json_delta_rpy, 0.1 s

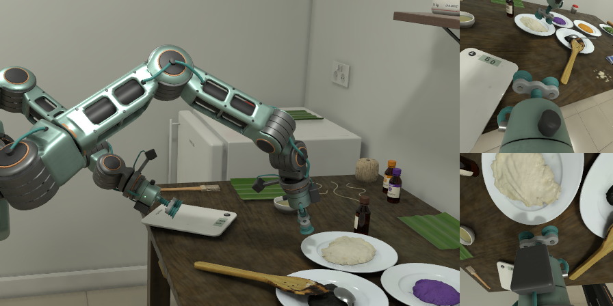R 581 -607 87, 30 -17 -94, -84 -51 -17, 40. L 473 -321 95, 32 -85 -43, -94 -35 -1, 40. Camera -709 -1088 641, 85 45 -27, 48 -87 4

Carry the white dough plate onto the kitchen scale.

{"right": {"position": {"x": 4.2, "y": -2.2, "z": -6.1}, "rotation": {"roll": 2.6, "pitch": 3.2, "yaw": 0.3}}}
